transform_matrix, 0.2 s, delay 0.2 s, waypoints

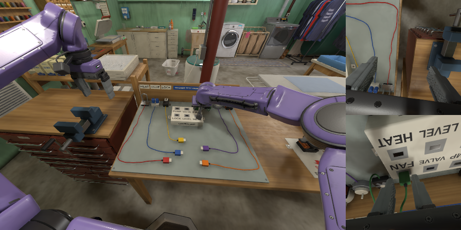R 681 -46 86, 57 5 -82, -9 100 0, 33. L 463 362 276, 0 0 -100, 0 100 0, 94. Base. Camera 132 14 525, 72 12 -69, 17 -99 0
right matrix: -0.819 -0.089 0.567 0.681 -0.071 0.996 0.054 -0.046 -0.570 0.003 -0.822 0.086; gripper: 0.033
left matrix: -1.000 0.000 -0.002 0.463 0.000 1.000 -0.001 0.362 0.002 -0.001 -1.000 0.276; gripper: 0.094
base: 0.000 0.000 0.000

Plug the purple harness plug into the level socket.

right matrix: -0.878 0.021 0.479 0.640 0.063 0.995 0.073 -0.063 -0.475 0.094 -0.875 0.105
left matrix: -1.000 0.000 -0.001 0.462 0.000 1.000 0.000 0.362 0.001 0.000 -1.000 0.276
